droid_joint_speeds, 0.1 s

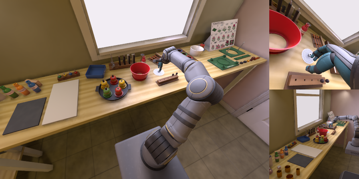R joints -103 -42 -115 83 -52 44 23, 535 -287 130, 1 0 -100, 89 -45 1, 28, tips 13 19 105, 20 59 105, 5 59 105. Torso joints 494. Base. Camera 12 130 613, 61 -24 -76, -36 -93 0

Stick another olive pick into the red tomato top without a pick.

[0.11, -0.24, -0.17, -0.35, -0.05, 0.04, -0.10, 0.65, 0.000, 0.000, 0.000, 0.000, 0.000, 0.000, 0.000, 0.000, 0.000, 0.000, 0.000, 0.000, 0.00]
